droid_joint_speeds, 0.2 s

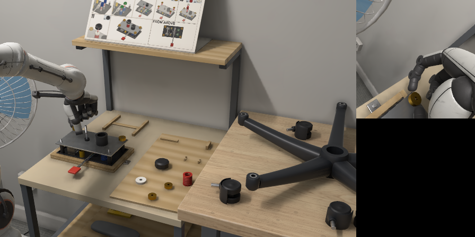R joints -7 2 118 26 30 -56, 604 144 59, 5 3 -100, 87 48 5, 9, tips 10 44 154, 40 85 157, 9 63 99, -14 59 88, -31 57 79. Torso joints 342. Base. Camera -494 -785 785, 81 39 -44, 43 -90 1

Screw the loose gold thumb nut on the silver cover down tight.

[0.00, 0.00, 0.00, 0.00, 0.00, 0.00, 1.00, 0.020, 0.024, 0.000, -0.022, -0.027, -0.005, 0.000, 0.000, 0.000, 0.000, 0.000, 0.000, 0.000, 0.000, 0.000, 0.000, 0.000, 0.000, 0.00]
